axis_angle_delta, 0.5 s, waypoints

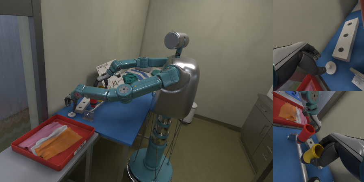R 531 209 179, 2 2 -100, 76 65 3, 40, tips 15 17 124, 21 73 125, 4 71 125. L 647 402 78, 10 -4 -99, -94 33 -10, 41, tips 15 -19 124, 21 -75 125, 4 -75 125. Base. Camera 3 1214 724, 22 -88 -41, -93 -31 17

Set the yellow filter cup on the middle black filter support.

right position: 0.1 0.0 -0.6; rotation: 0.05 -0.94 0.34 0.1; gripper: 2.6; thumb: 0.0 2.0 -0.4; index: -0.1 -1.4 -0.3; middle: 0.0 -0.8 -0.3
left position: 0.0 0.0 0.0; thumb: 0.0 0.0 0.0; index: 0.0 0.1 0.0; middle: 0.0 0.0 0.0
base: 0.0 0.0 0.0
